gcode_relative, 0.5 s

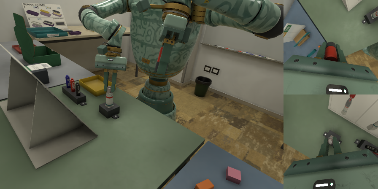R 515 134 111, 29 25 -92, 65 -76 1, 16. L 525 361 265, 33 9 -94, -73 -60 -31, 30. Base. Camera 883 601 420, -67 -56 -48, -67 73 9

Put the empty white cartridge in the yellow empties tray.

T1 G91 G1 X-0.1 Y-0.1 Z36.0 A0.0 B0.0 C0.0 S0.0
T2 G91 G1 X0.0 Y0.0 Z0.0 A0.0 B0.0 C0.0 S0.4
